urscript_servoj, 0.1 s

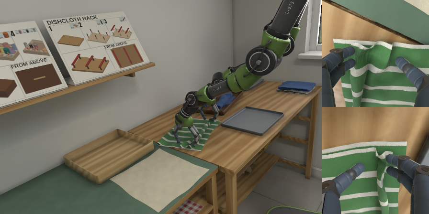R joints -8 12 55 -12 -29 -163, 559 -168 31, -2 0 -100, -100 3 2, 36, tips 0 -27 145, 12 26 146, -12 26 147. L joints -12 18 46 -17 -26 -155, 586 129 31, -1 0 -100, 100 0 -1, 67, tips 0 43 145, 12 -42 147, -12 -41 147. Torso joints 842. Base. Camera 140 1135 635, 46 -82 -35, -89 -45 -12
servoj([-0.1326, 0.2062, 0.9649, -0.2077, -0.5072, -2.8377]) # right
rq_move(183) # right
set_thumb([0.000, -0.027, 0.145]) # right
set_index([0.012, 0.026, 0.146]) # right
set_middle([-0.012, 0.026, 0.147]) # right
servoj([-0.2065, 0.3205, 0.7971, -0.3005, -0.4605, -2.7056]) # left
rq_move(119) # left
set_thumb([0.000, 0.043, 0.145]) # left
set_index([0.012, -0.042, 0.147]) # left
set_middle([-0.012, -0.041, 0.147]) # left
set_torso([0.842])
set_base([0.000, 0.000, 0.0000])

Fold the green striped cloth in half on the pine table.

servoj([-0.1296, 0.2389, 0.9025, -0.2165, -0.4762, -2.8292]) # right
rq_move(182) # right
set_thumb([0.000, -0.028, 0.145]) # right
servoj([-0.2027, 0.3553, 0.7257, -0.3189, -0.4252, -2.6869]) # left
rq_move(118) # left
set_middle([-0.012, -0.042, 0.147]) # left
set_base([0.000, 0.000, -0.0002])
